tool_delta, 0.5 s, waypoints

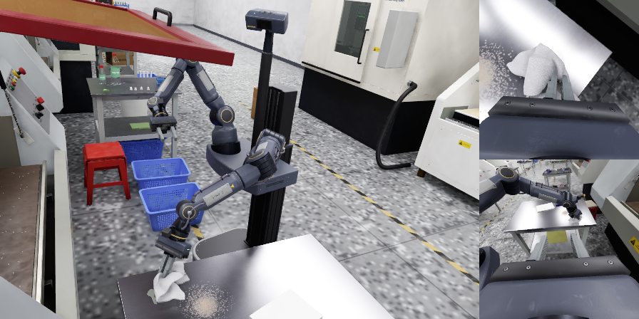R -248 595 1410, 41 34 -84, -90 0 -44, 46. L -177 880 917, -27 84 -48, -87 0 50, 8. Camera 1686, 4 43 90, 100 -9 0

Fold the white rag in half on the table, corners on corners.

R500500500 L484437490499500500497
